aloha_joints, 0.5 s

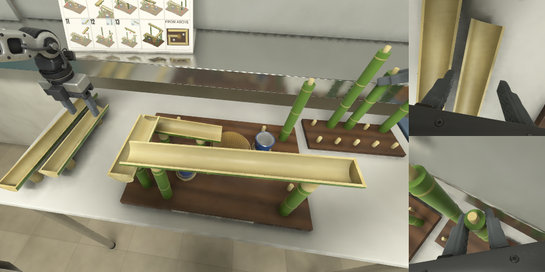R joints 90 60 -101 60 -45 50 -60, 610 -397 202, 54 48 -69, 66 -75 0, 25. L joints 96 55 -124 68 -74 65 8, 500 433 84, 0 0 -100, -1 -100 0, 64. Torso joints 446. Base. Head 8 52. Camera 115 10 513, 62 8 -78, 14 -99 0
[1.682, 0.952, -2.164, 1.186, -1.299, 1.135, 0.145, 0.58, 1.566, 1.055, -1.767, 1.048, -0.785, 0.870, -1.053, 0.23, 0.446, 0.000, 0.000, 0.000, 0.136, 0.899]

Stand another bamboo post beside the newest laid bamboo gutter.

[1.682, 0.952, -2.164, 1.186, -1.299, 1.135, 0.145, 0.58, 1.605, 1.062, -1.768, 1.058, -0.808, 0.896, -1.019, 0.00, 0.446, 0.000, 0.000, 0.000, 0.134, 0.898]
